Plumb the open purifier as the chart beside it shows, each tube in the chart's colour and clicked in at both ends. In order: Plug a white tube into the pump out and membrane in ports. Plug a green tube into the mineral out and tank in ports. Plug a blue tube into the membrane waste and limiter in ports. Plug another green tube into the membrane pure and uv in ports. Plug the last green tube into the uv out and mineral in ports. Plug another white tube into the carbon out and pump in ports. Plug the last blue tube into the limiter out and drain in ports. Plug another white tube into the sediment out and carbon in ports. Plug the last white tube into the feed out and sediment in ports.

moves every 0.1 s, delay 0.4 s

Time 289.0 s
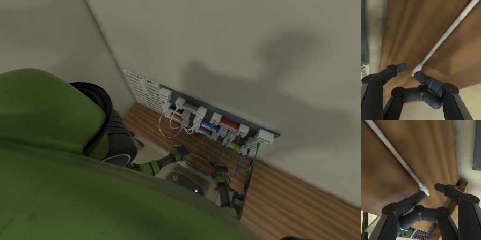C560 R583754280558577527566437541000t500500640i512536647m488479598e553656199 L497754324485577563507564423000t500496638i512464646m488521598e443656261

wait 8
R500500499
hold
hold
R500505501499501499500 L500504501
R499510502499502499500 L500509501
R499513503 L500513502499499500500
R500514502500502500500 L500514501
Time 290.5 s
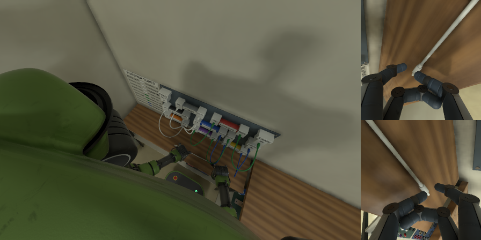C560 R583754280558577527566437541000t500504638i512536647m488479598e553656199 L497754324485577563507564423000t500496638i512464646m488521598e443656261

R500513501 L500513501
R500511500 L500511500500500500500
hold
hold
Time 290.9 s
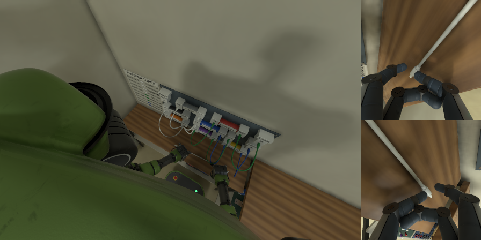C560 R583758281559577525566436540000t500504638i512536647m488479598e553657202 L497758325485577562507563423000t500496638i512464646m488521598e445657262

Lt500500501
Rt500500501
Lt500501502
Rt500499502
